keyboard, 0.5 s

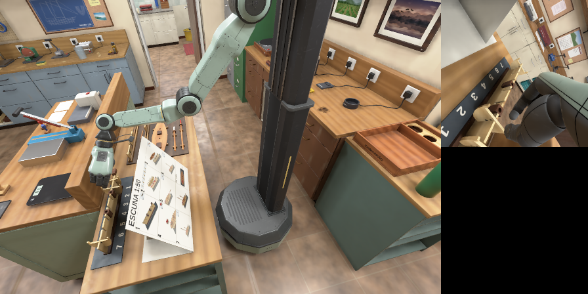R -547 670 527, -41 91 -10, 20 -1 -98, 1, tips 19 42 148, 22 72 150, 8 53 83, -13 50 74. Base. Camera 796, -5 68 73, 100 7 0

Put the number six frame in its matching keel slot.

> a1 r24 w71 k1 e16 l2 thumb 0 -1 1 middle 0 0 3 ring 0 -1 3
